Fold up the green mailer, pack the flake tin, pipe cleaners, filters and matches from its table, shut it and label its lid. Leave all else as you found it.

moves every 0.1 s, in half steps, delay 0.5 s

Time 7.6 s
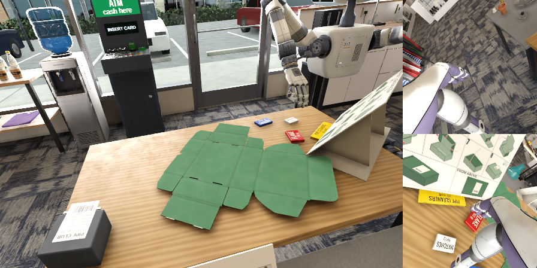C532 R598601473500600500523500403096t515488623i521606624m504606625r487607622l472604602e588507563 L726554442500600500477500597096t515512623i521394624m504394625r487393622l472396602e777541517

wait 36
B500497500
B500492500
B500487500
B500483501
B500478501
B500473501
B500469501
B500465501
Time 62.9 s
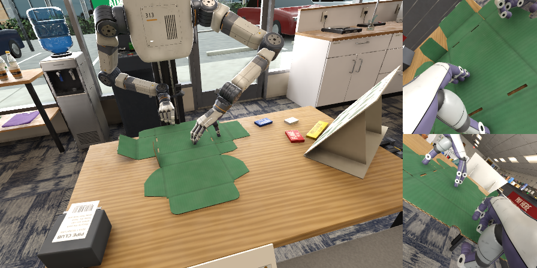C532 R453633483512588454522452415029t516516607i516577607m506543574r490540566l478539560e364579547 L494628448497600497596504528096t516512623i521394624m504394625r487393622l472396602e573550506

Lt504497501
R501500498 Lt503496501m497497501
Lt502496501
Lt504497501
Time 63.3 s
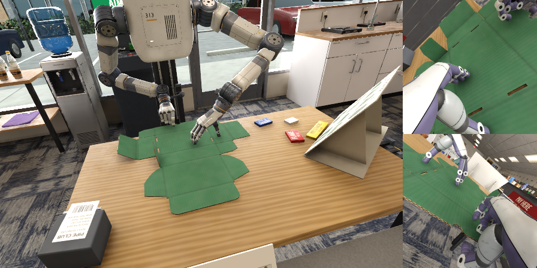C532 R453633483512588454522453415029t516516607i516577607m506543574r490540566l478539560e364579546 L494628448497600497596504528096t516511622i521394624m504394625r487393622l472396602e573550506

Lt502497501
Lt505497501m498497501
Lt504497501
Lt504497500
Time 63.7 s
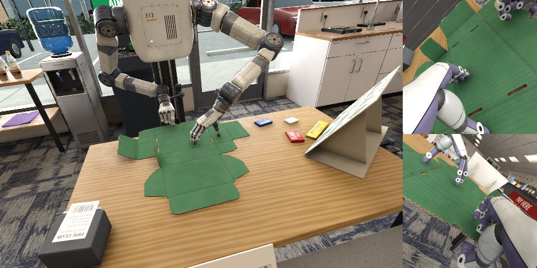C532 R453633483512588454522453415029t516516607i516577607m506543574r490540566l478539560e364579546 L494628448497600497596503528096t515512622i521394624m504394625r487393622l472396602e573550506

Lt506497500
Lm498497501
Lt503497501
R503500488 Lt504497501
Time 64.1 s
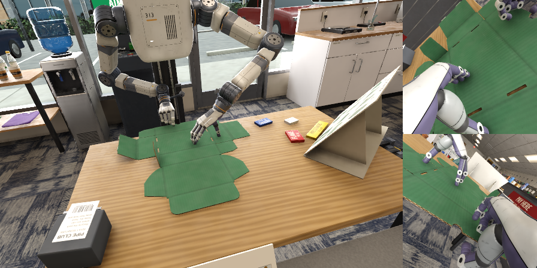C532 R453633483512588454522453415029t516516607i516577607m506543574r490540566l478539560e364579546 L494628448497600497596503529096t515511623i521394624m504393625r487393622l472396602e573550506

R507500473
R509494467 Lm498497500
R507482477
R503472486502500501500
R504464484507500503500
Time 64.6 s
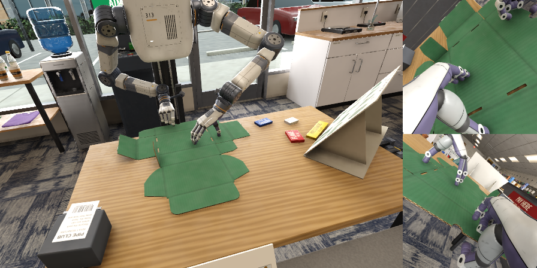C532 R453633483512588454522453415029t516516607i516577607m506543574r490540566l478539560e364579546 L495628448497600497596503528096t515511622i521394624m504393625r487393622l472396602e573550506

R507462477514500503500
R508460469520500504500
R510462463524500505500t500502499e527518491 Lm499498501
R511466455527500507500e531532465
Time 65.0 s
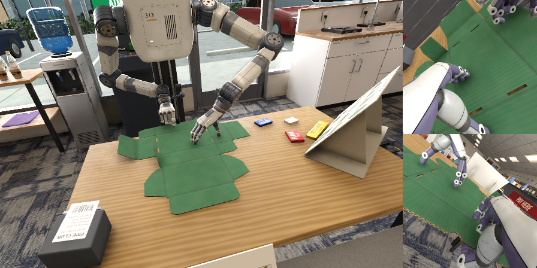C532 R454631479512588454522453415030t516516607i516577607m506543574r490540566l478539560e365580545 L494628448497600498596503529096t515512622i521394624m504393625r487393622l472396602e573550506

R514470449527500507500t500503499e534542441
R517476442526500506500e539546423
R517484440523500507500e539544412
R519494436519500506500e535538406 Lm499499501
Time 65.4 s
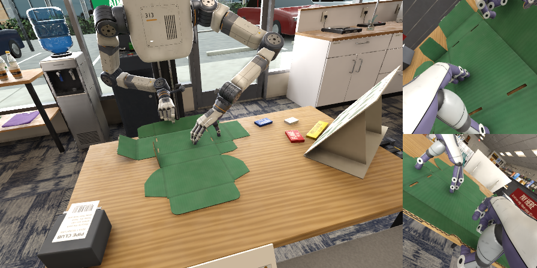C532 R455624476510592462523461411031t516515607i516577607m506543574r490540566l478539560e367580547 L494628448498600498596503529096t516511622i521394624m504393625r487393622l472396602e573550506

R518502438514500503500e526530409
R516510444t500502499e512520416
R514514449504500501500e503512432
R511518457e504506457
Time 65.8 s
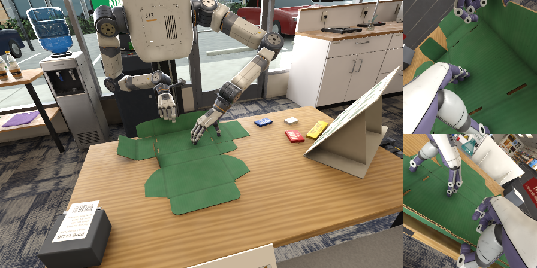C532 R457618468506598480524479405030t516516607i516577607m506543574r490540566l478539560e374588537 L494628448498600498596503529096t516511622i521394624m504393625r487393622l472396602e573550506

R508520464e504504474
R507522473
R504520478 Lm500500501
R502512484
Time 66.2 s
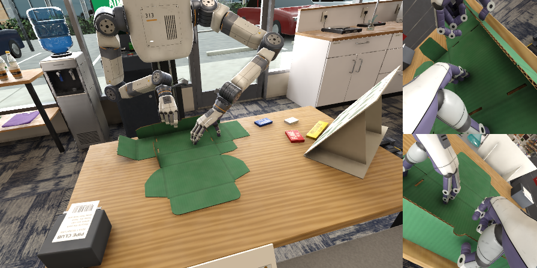C532 R460618457503599489525489404029t516516607i516577607m506543574r490540566l478539560e379594519 L494628448498600498596503529096t516511622i521394624m504393625r487393622l472396602e573550506

R502498490t500501499
R504474495e497502480
R504450506e498502467
R499438519e506502481
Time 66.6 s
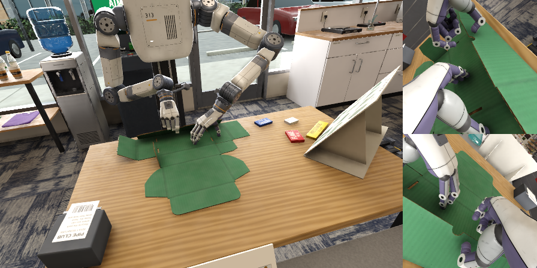C532 R462621451503599490525490404029t516517607i516577607m506543574r490540566l478539560e380595513 L494628448498600498596503529096t516511622i521394624m504393625r487393622l472396602e573550506

R497440529t500499500 Lm499500501
R496452533500500500500
R495470524t500498501
R497488512 Lm499501501
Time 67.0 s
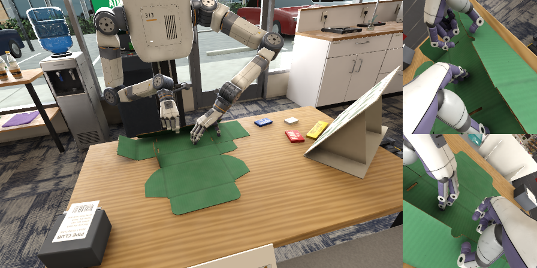C532 R462618451503599490525490404028t516517606i516577607m506543574r490540566l478539560e380595511 L494628448498600498596503529096t516511622i521394624m504393625r487393622l472396602e573550506

hold
hold
hold
hold
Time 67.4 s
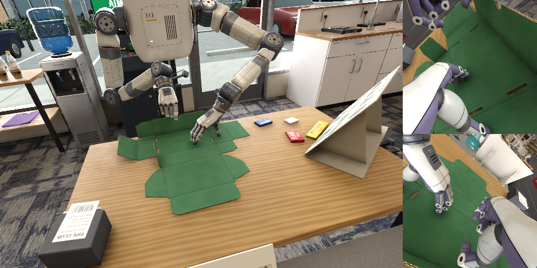C532 R462607456503599490525489404028t516518606i516577607m506543574r490540566l478539560e382595510 L494628448498600498596503529096t516512622i521394624m504393625r487393622l472396602e573550506

hold
R502502494
hold
hold
hold
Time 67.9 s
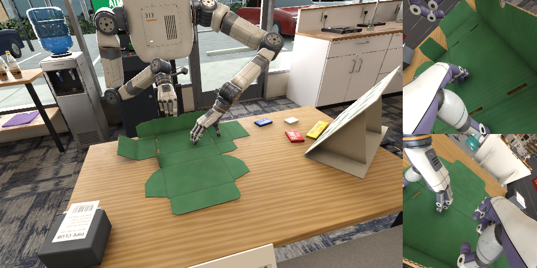C532 R461604459503599489525489404029t516516607i516577607m506543574r490540566l478539560e382595511 L494628448498600498596503529096t516512622i521394624m504393625r487393622l472396602e573550506

Lm499502502
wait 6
Rt501498503i499504505m500500504r500500501
Rt502491512i500512514m499503520r500498512l501498505
Rt502482516i502523516m498523542r498508537l501500525
Rt498476512i503525510m498555545r497539554l497523546
Rt499481505i505514503m499553531r495565543l492558540
Rt500489500m500538510r499559519l492563518
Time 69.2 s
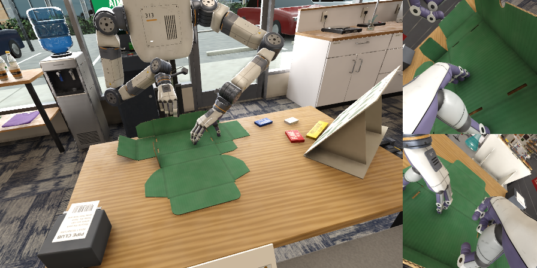C532 R461604458503599489525489404029t516516607i516577608m506543574r490540566l478539560e382595511 L494628448498600498596503529096t516512622i521394624m504393625r487393622l472396602e573550506

Rt499497500i503500501m500519501l496541499
Rt499498499i501503499r502512497l500518493
Rt498499500m500506500
Rr500502500l500504498
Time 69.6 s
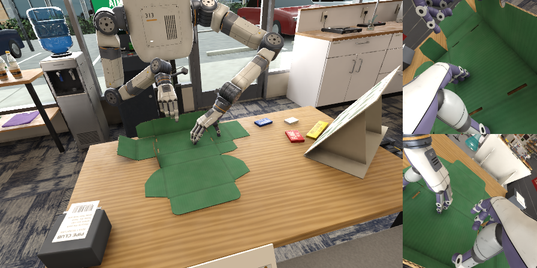C532 R461604458503599489525489404080t517495624i518604624m504576622r487558614l478546597e382595511 L494628448498600498596503529096t516512622i521394624m504393625r487393622l472396602e573550506

Re496500488
R503502497e486500454 Lm500502501
Re478494420
Re475488406 Lm500503501
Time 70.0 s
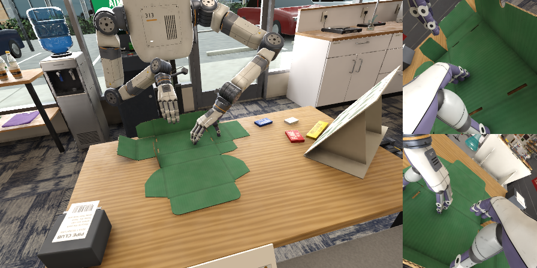C532 R461604458503599489525489404096t516489623i521605624m504606626r488606622l472602604e382595511 L494628448498600498596503529096t516512622i521394624m504393625r487393622l472396602e573550506

Re478484403
Re485480408
R501502496e491476410
Re494472412 Lm499503502
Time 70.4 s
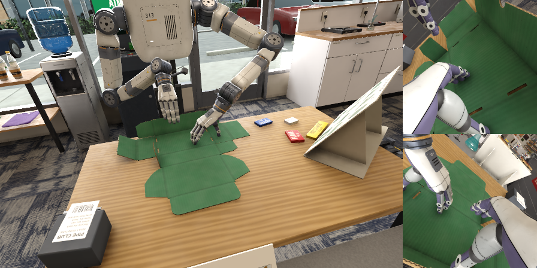C532 R461604458503599489525489404096t515488623i521606624m504607626r488607622l472605602e381595507 L494628448498600498596503529096t516512622i521394624m504393625r487393622l472396602e573550506

Re498468413
Re503464417
Re506460421
Re507466438
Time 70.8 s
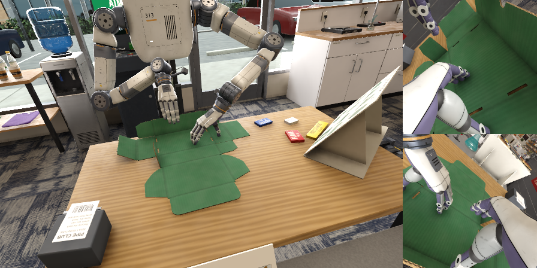C532 R461604458503599489525489404096t515488623i521606624m504607626r488607622l472604602e377592487 L494628448498600498596503529096t517512622i521394624m504393625r487393622l472396602e573550506

Lm499503502
hold
hold
hold
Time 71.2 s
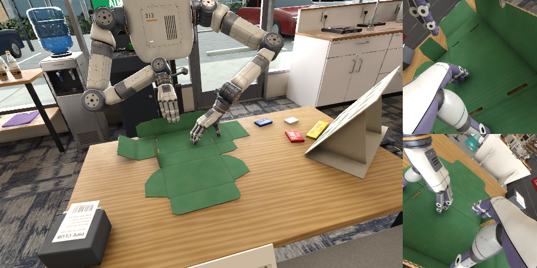C532 R461604458503599489525489404096t515488623i521606624m504607626r488607622l472604602e376585469 L494628448498600498596503529096t517512622i521394624m504393625r487393622l472396602e573550506

Lm499503502
R501502496
Lt502496500
hold
Lt502496501
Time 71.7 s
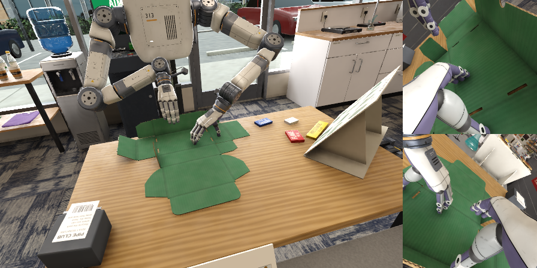C532 R461604458503599489525489404096t515488623i521606624m504607626r488607622l472604602e377581461 L494628448497600498596503529096t516512622i521394624m504394625r487393622l472396602e573550506

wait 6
Lm500502502
hold
hold
hold
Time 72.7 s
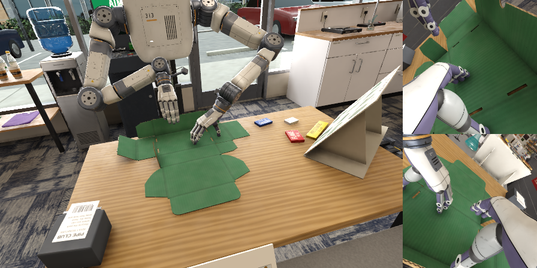C532 R461604458503599489525489404096t515488623i521606624m504607626r488607622l472604602e377581461 L494628448497600497596503529096t516512622i521394624m504394626r487393622l472396602e573550506

hold
Lm500503501
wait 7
R501504496 Le494502498
Re496486500 L506534507m499503502e493498497
Re492478503 Le489498500
Re491474505 Le487498501
Re490468509 Le484494502
Re490464509 Le482492502
Re489462511 Le480490501
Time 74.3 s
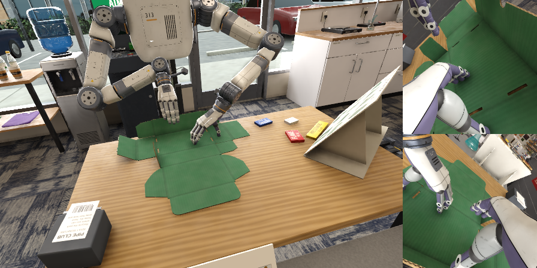C532 R461605458503599489525489404096t515488623i521606624m504607626r488607622l472604602e377581461 L494628448497600498596503529096t516512622i521394624m504393625r487393622l472396602e573549506

Re492462510 L505534509t501496501e478490500
Re492462510 Le478492502
Re494466509 Le478494502
Re495470507 Le480496503
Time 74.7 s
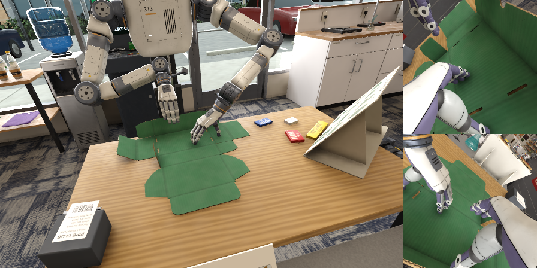C532 R461604458503599489525489404096t515488623i521606624m504607626r488607622l472604602e375575462 L494628448497600498596503529096t517512622i521394624m504393625r487393622l472396602e572546505

R503500497e498476506 L506532507e482498502
Re499482504 Le484502502
hold
Lm499502501
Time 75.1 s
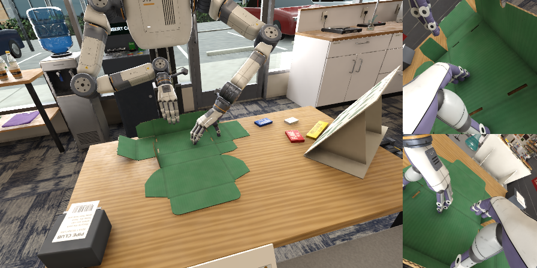C532 R461605458503599489525489404096t515488623i521606624m504607626r488607622l472604602e373567464 L494628448497600498596503529096t516512622i521394624m504394625r487393622l472396602e569541505

hold
hold
hold
hold
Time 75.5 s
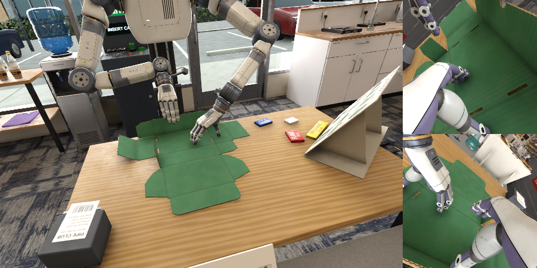C532 R461604458503599489525489404096t515488623i521606624m504607626r488607622l472604602e373562465 L494628448497600498596503529096t516512622i521394624m504394625r487393622l472396602e566538504

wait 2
R491500507502498501500t500503501i500495501m500496499r500496500l500498501
R478500523502496501500t500511501i500484501m500488499r500488500l500491505 Lm498502502
R467498539502496501500i500484501m500489500
R463498545502496501500t500513500i500487500m500487500r500489500
R458498550502494501500t500511500i500488500m500487500r500489500l501490503e463490517
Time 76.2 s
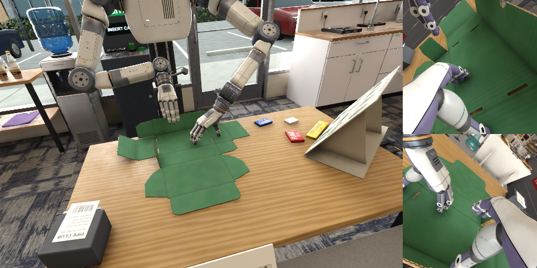C532 R461604458503599489525489404096t515488623i521606624m504607626r488607622l472604602e373561465 L494628448498600498596503529096t516512622i521394624m504394625r487393622l472396602e566538504

R458498550502494501500t500513500i500488500m500488500r500489500l501489502e463488517 Lt501496500
R457498549502494501500t500513500i500495500m500488500r500489500l500488502e462488519
R457500548502494501500t500505500i500496500m500495500r500495500l500492500 Lm499502502
R454506544502494501500t500503500m500495500r500495500l500497499 Lt501496501
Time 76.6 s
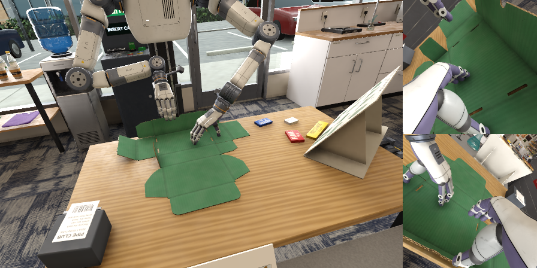C532 R456604465503599490527490404080t515498624i521591625m504596625r488596622l472596606e368561468 L494628448498600498596503529096t516512622i521394624m504394625r487393622l472396602e566538504

R450514538502494501500t500499500i500499500m499500500r500496500l500498500
R447526524t500505500i500497500m500498500
R446534511t500503500i500499500e455470506 Lm499503502
R445542502t500506500i500496500m500498500
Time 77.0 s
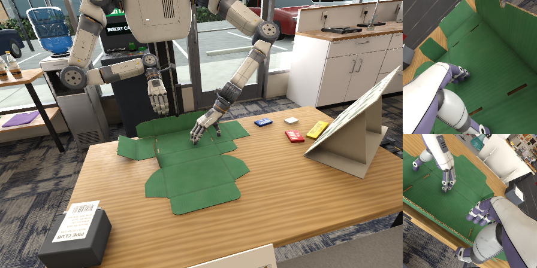C532 R446603476503600491532490406053t515513624i521580625m504581625r488583622l473583610e360559472 L494628448497600498596503529096t516512622i521394624m504393625r487393622l472396602e566538504

R447544498502500501500t501500500i500501500m500499500
R448546496t500499500i500501500
R449546493
R455548482
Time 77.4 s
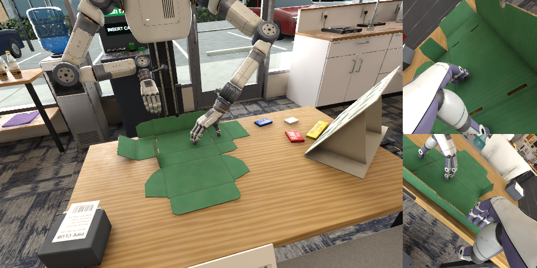C532 R435607484503600491535491407048t515515624i521578625m504579625r488579622l472580610e350555476 L494628448497600498596503529096t516512622i521394624m504394625r487393622l472396602e566538504

R461548474e484478491 Lt500496501
R472540472e492484488
R482530469
R491518451
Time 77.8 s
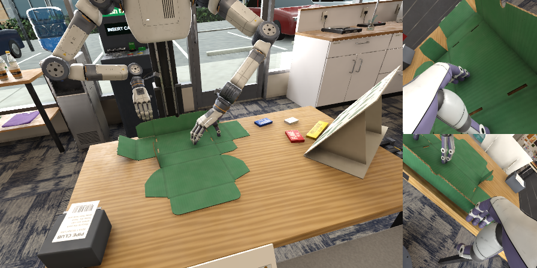C532 R424616485503600492535491407046t515516624i521577625m504577625r488578622l472580610e341548477 L494628448497600498596503529096t516512622i521394624m504394625r487393622l472396602e566538504

R498506428
R514500422 L506532507m499502502
R530500430m500501500e518500471
R544502449e529512471
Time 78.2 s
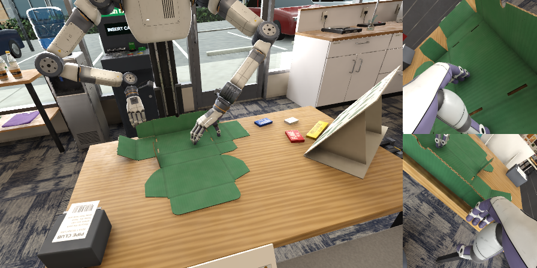C532 R416625480503600492535491407047t515516624i521578625m504577625r488578622l472580610e337544476 L494628448497600498596503529096t516512622i521394624m504394625r487393622l472396602e566538504

R548502461
R534500479
R514500491
hold
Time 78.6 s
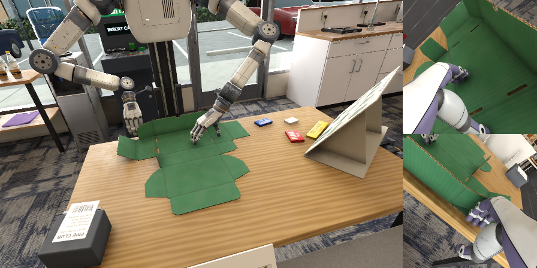C532 R417626467503600492535491407046t515516624i521578625m504577625r488578622l472580610e336540472 L494628448497600498596503529096t516512622i521394624m504394625r487393622l472396602e566538504

hold
hold
R527502496
R554500494502500501500t500501500r500497500l500498500
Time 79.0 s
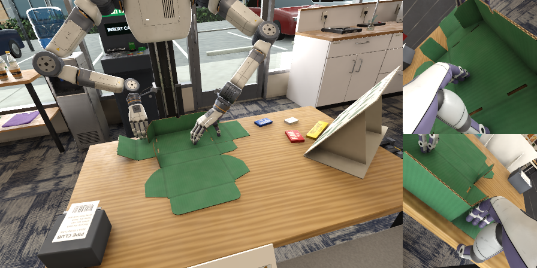C532 R424626461503600492535491407047t515516624i521577625m504578625r488578622l472580610e342543468 L494628448497600498596503529096t516512622i521394624m504393625r487393622l472396602e566538504

R581492485511500504500t500505500i500497500m500499500
R591484476517500507500t501511499i500495500m500497500r500495500l500495500e571530462 Lm499502501
R573480484513500505500t501516497i500492499m500496499e558520467 L506532507
R539482498t501516496i500491498m500495499r500496500l500496500
R518482503i500494499
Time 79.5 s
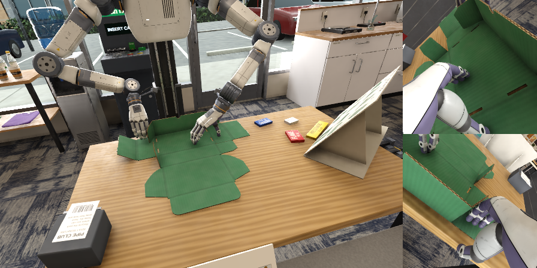C532 R426626461503600492535491407047t515516624i521577625m504578625r488578622l472580610e343544467 L494628448497600498596503529096t516512622i521394624m504394625r487393622l472396602e566538505

R507482503t502515497i500494499m500495500r500495500l500496500
R504482501t502512498i500495500m500496500r500495500l500495500 Lt500496501
R503484499i500494499m500496500
R503490499t501510498i500494499m500496500r500496500l500496500
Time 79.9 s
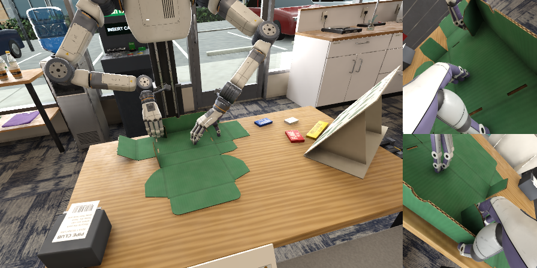C532 R441623459500600500535500406039t514520624i520573625m504575625r488574622l472576610e355550462 L494628448497600498596503529096t516512622i521394624m504394625r487393622l472396602e566538504

R502496501t500510498i500494499m500496500r500496500l500496500
R501500503i500495499
R501500503t500509497i500495499m500497499r500496500l500496500 Lm500502502
R501500503t501509497i500495499m500497499l500497500
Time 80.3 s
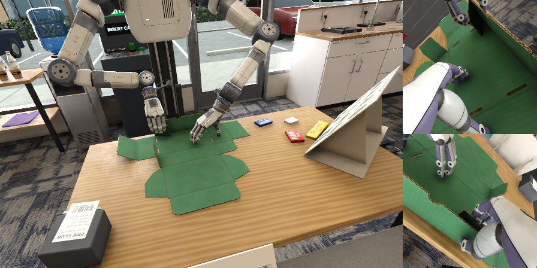C532 R444620461500600500535500406023t516530622i520567624m504570624r488569622l472571610e357551462 L494628448498600498596503529096t516512622i521394624m504393625r487393622l472396602e566538504

R501502503t501507498i500495499m500497500r500497500l500497500
R501502503t500501500i500499500m500499500
R503502503t500497502i500500501m500501501r500498500l500498500
Rm500501501
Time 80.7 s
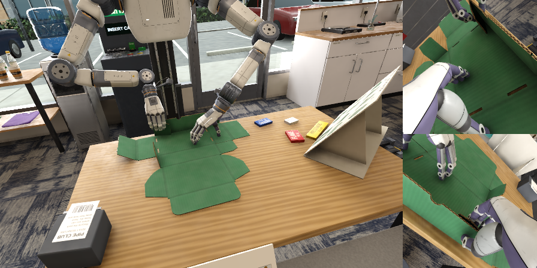C532 R444618463500600500535500406013t515535622i520562624m504565624r488564622l472566610e357551462 L494628448497600498596503529096t516512622i521394624m504394625r487393622l472396602e566538504

R503498497t500499500
R503480488t500502499i500499499m500499500r500501500l500501500
R506458481i500500499m500500499r500502500l500502500e499486480
R506436479t500501499i500503499m500503499r500504500l500505500e500482474
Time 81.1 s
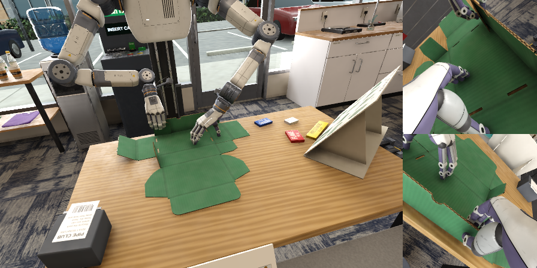C532 R443618464500600500535500406008t515538622i521560624m504562624r488561622l472563610e357552463 L494628448497600498595503530096t516512622i521394624m504394625r487393622l472396602e566538504

R505426483t500499499i500505500m500506500r500506500l500506500e501482477
R503450488t500483500i500517501m500515501r500520500l500516500
R502482494t500481501i500516501m500514501r500518500l501515500
Rt500484502i500513501l501513499
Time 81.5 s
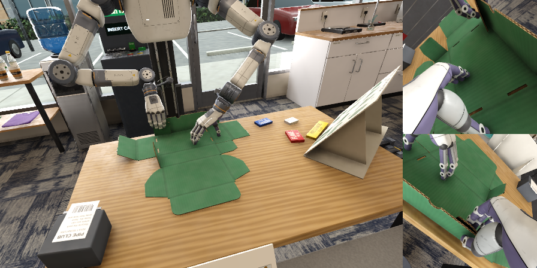C532 R444616464500600500535500406014t515533623i521560625m504563625r488560622l472562610e356552463 L494628448497600498595503530096t516512622i521394624m504393625r487393622l472396602e566538504

Rr500504499
hold
Rt500499500i500501500
Rt500499500m500501500 Lt499496501
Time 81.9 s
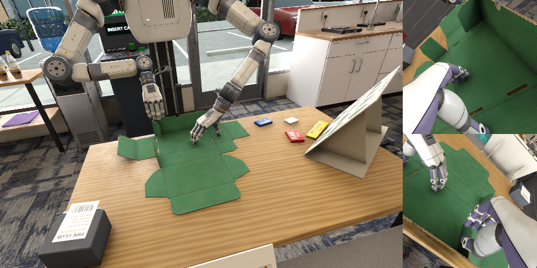C532 R444603461500600500535500406023t515530623i521567624m504569624r488568622l472570610e356548459 L494628448497600498595503530096t516512622i521394624m504393625r487393622l472396602e566538504

hold
Rt500504500i500497500m500497500r500497500l500495500
R506502491499492502500t500512500i500488500m500488500r500488500l500487500 L506522507
R512504486499482504500t500512500l500487500 L506510507t499490503i500504501m499505501r500504500l500502501
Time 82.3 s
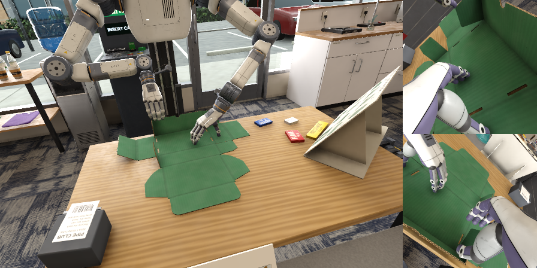C532 R444603462500600500535500406050t515514625i521579625m504580625r488581621l473582609e356548459 L494628448497600498595503530096t516512622i521394624m504393625r487393622l472396602e566538504

R516506481497472503500t500511500i500488500m500488500r500488500l500487500 L504488506t500480503i500516501m500513500r500512500l500509505
R519506480495466502500t500505500i500495500m500496500r500494500l500496500 L503460503t500482502r500512500
R519504480493462501500t501510498i500495499m500498500r500494500l500496500 L500424500i500512500m501510499r500512500
R518504481493462501500t500504500i500496500m500496500r500495500l500498500 L499402502t500493499i500511500m501511500r500512500l501511503
